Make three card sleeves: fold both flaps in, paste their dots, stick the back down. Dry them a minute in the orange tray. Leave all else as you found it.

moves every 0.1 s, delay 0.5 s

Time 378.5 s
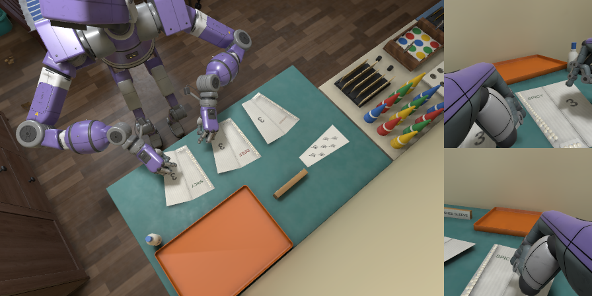C570 R450738317558581501544470416000t521544580i517548625m506544575r490540566e334710341 L477739341465581452456531584000t521456580i517454624m507456574r490460566e514729449

R496520493 L502524488
R500512498 L501524496
L500522500e496507504
L499514501e498504503
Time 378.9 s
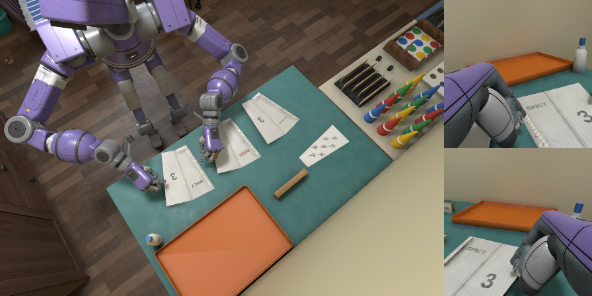C570 R439745304558581504545472415000t521544580i517548625m506544575r490540566e328707343 L479744324464581455456528585000t521456580i517454624m507456574r490460566e509731435

Le499502502
Li500498501
hold
Li499497501
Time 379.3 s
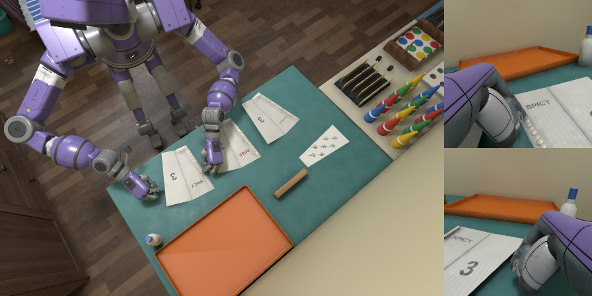C570 R438751300558581504545472415000t521544580i517548625m506544575r490540566e328708343 L480753319464582455456528585000t521456580i518454624m507456574r490460566e507734433

Li499497501
R500501499
R500501498
Li499497501
L500511500
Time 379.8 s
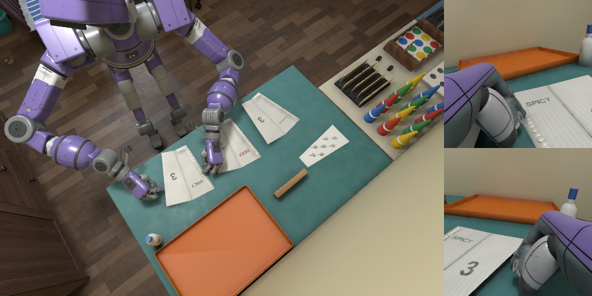C570 R437751301558581504545472415000t521544580i517548625m506544575r490540566e328708343 L480753319464581453456529585000t521456580i517453624m507456574r490460566e507734434

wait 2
R503505500 Li499496501
R506508501
R510507503
R511501503 Li499495502
R510493503
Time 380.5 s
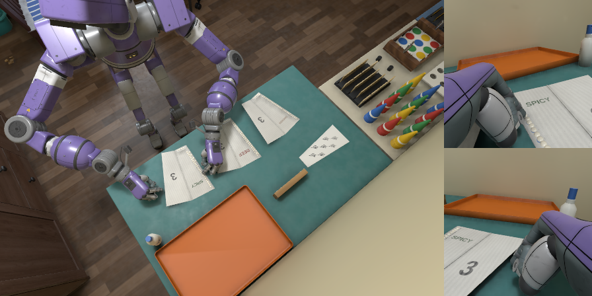C570 R437751300558581504545472415000t521544580i517548625m506544575r490540566e328708343 L480753319464581454456529585000t521456580i517453624m507456574r490460566e507734434

R508486502
R511482503
R514482505i500501500
R518483507
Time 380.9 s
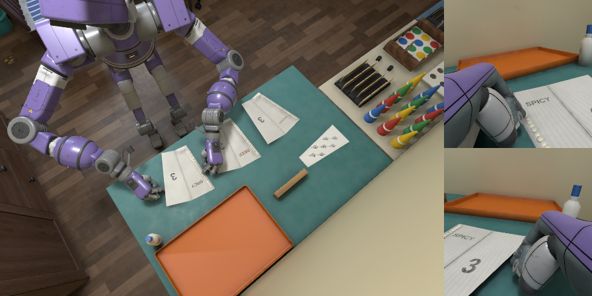C570 R440753301558581504545472415000t521544580i517548624m506544575r490540566e331711343 L480753319464581454456529585000t521456580i517454624m507456574r490460566e507734434

R520487507
R523490508i499503501e518498492
R525493509i499504501e521501493
R527498510
